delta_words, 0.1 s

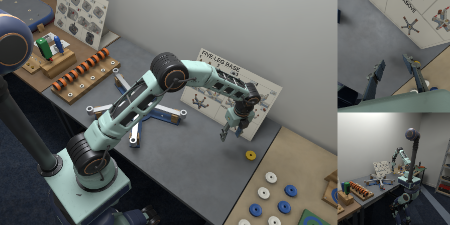R 317 986 608, 0 100 0, 95 0 31, 63. Base. Camera 1091, 3 80 59, 100 -4 0

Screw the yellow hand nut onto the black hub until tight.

R right 58 down 12 near 27 cw 2 tipright 1 B500500500
